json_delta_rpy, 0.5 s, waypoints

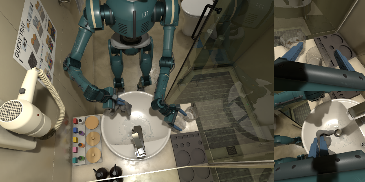R 521 -112 1045, 2 65 -76, 99 -13 -8, 6. L 647 240 934, 44 73 -52, 86 -51 1, 95. Base. Camera 854 -99 1912, -41 8 -91, 13 99 3

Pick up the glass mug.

{"right": {"rotation": {"roll": 0.0, "pitch": 0.1, "yaw": 0.1}, "grip": 0.02}, "left": {"position": {"x": -27.0, "y": 39.7, "z": 0.2}, "rotation": {"roll": -23.3, "pitch": 12.9, "yaw": -24.8}}}
